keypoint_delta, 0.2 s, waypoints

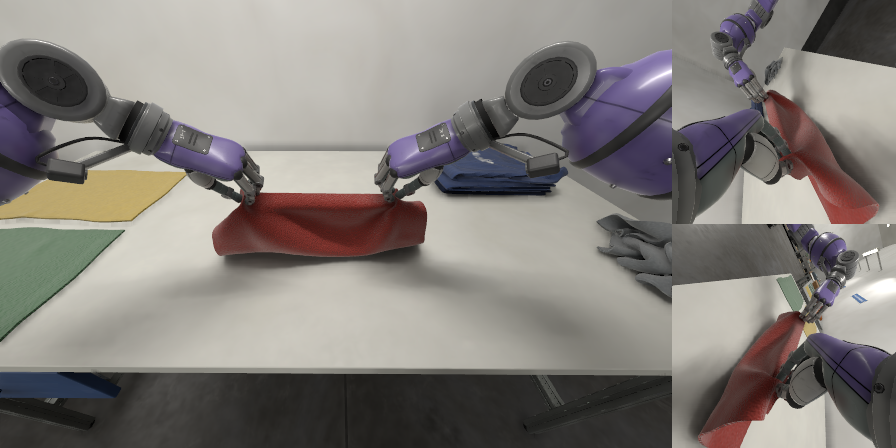R 112 220 347, -6 90 42, -100 -4 -6, 0, tips 16 43 121, 21 59 125, 4 56 124, -12 54 122. L -168 218 335, 5 91 42, -100 5 2, 2, tips 16 -42 122, 21 -59 125, 4 -58 125, -13 -54 122. Base. Head 0 40. Camera 1167, 0 64 77, 100 0 0

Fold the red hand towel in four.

R499511506502499500502499500t501508497i499492497m500499500r500500500 L501510505502500499493501500t501491497i500508498m500503498r500500500 B500500500
